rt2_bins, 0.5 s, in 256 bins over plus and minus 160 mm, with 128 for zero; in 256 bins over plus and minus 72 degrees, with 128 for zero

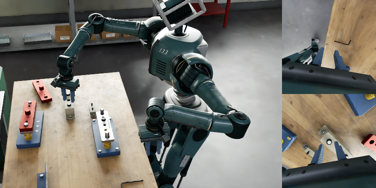R 539 -130 93, 0 -1 -100, 79 -61 0, 34. L 297 429 168, 0 -1 -100, 99 -11 0, 32. Base. Camera 703 1416 1154, -28 -78 -56, -95 32 2

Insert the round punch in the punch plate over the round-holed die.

0 129 128 110 128 128 128 177 128 128 128 128 128 128 182 128 128 128
